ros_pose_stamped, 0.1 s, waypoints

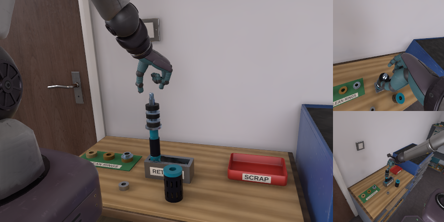R 596 8 304, 24 29 -93, 76 -65 -1, 35, tips 15 12 124, 15 81 125, 6 43 74, -10 40 66, -22 39 60. Base. Camera -117 -279 466, 90 31 -30, 31 -95 -5
pose: {position: {x: 0.5964, y: 0.0076, z: 0.3045}, orientation: {x: -0.890, y: -0.413, z: -0.172, w: 0.083}}
gripper: {position: 0.0345}
thumb: {thumb_x: 0.0150, thumb_y: 0.0124, thumb_z: 0.1242}
index: {index_x: 0.0151, index_y: 0.0807, index_z: 0.1251}
middle: {middle_x: 0.0064, middle_y: 0.0432, middle_z: 0.0740}
ring: {ring_x: -0.0098, ring_y: 0.0400, ring_z: 0.0660}
little: {little_x: -0.0216, little_y: 0.0387, little_z: 0.0599}
base: {forward: 0.0000, left: 0.0000, turn_left: 0.000}

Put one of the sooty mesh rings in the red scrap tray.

pose: {position: {x: 0.5963, y: 0.0076, z: 0.2746}, orientation: {x: -0.889, y: -0.417, z: -0.172, w: 0.081}}
gripper: {position: 0.0344}
thumb: {thumb_x: 0.0151, thumb_y: 0.0124, thumb_z: 0.1242}
index: {index_x: 0.0152, index_y: 0.0809, index_z: 0.1251}
middle: {middle_x: 0.0064, middle_y: 0.0432, middle_z: 0.0741}
ring: {ring_x: -0.0098, ring_y: 0.0401, ring_z: 0.0656}
little: {little_x: -0.0214, little_y: 0.0387, little_z: 0.0599}
base: {forward: 0.0003, left: -0.0003, turn_left: 0.000}
